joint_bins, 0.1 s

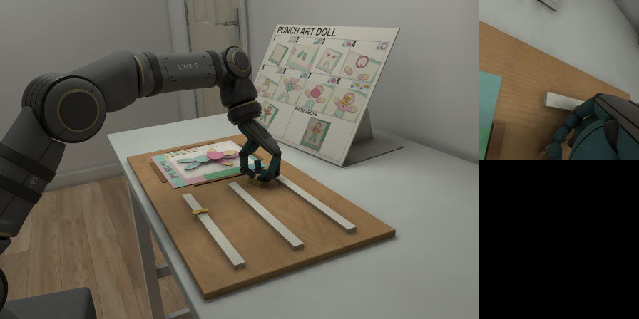R joints -34 38 -2 58 -23 87 61, 500 216 799, -37 -6 -93, 79 -54 -28, 0, tips 15 32 90, 16 47 92, 5 36 62. Torso joints 298. Camera 334 -497 1129, 18 91 -36, 97 -22 -7

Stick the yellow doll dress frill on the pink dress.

128 128 128 129 128 128 128 0 128 128 128 128 128 128 128 128 128 128
